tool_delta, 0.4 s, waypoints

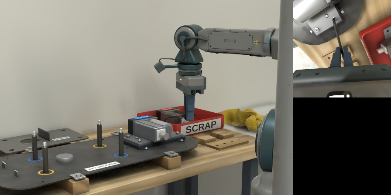R 120 308 1332, 0 100 2, -23 -2 97, 6. Camera 1192, 0 19 98, 100 0 0

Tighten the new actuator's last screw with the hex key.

R501488498503499506494
